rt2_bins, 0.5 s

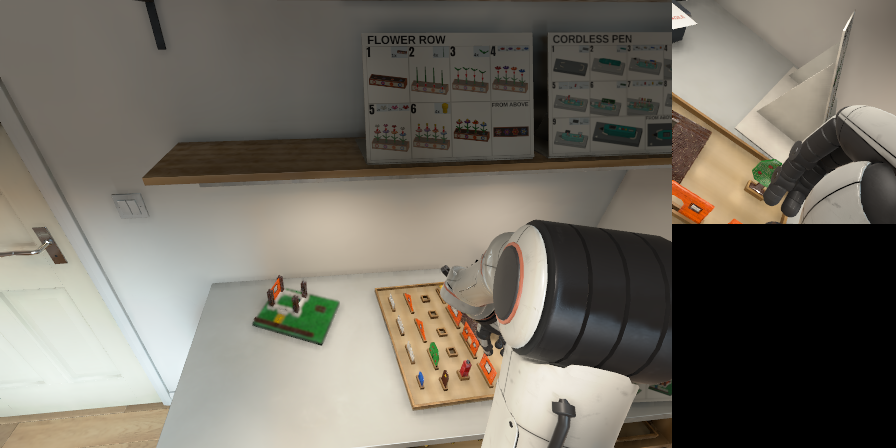R 485 -303 127, 1 -7 -100, 3 -100 7, 14, tips 21 49 177, 34 84 178, 10 85 178, -14 57 94, -31 56 84. Base. Camera 30 148 824, 84 -7 -54, -9 -100 0

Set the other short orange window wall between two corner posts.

0 128 128 93 128 128 126 228 128 128 128 128 128 128 128 128 128 128 128 128 128 128 128 128 128 128
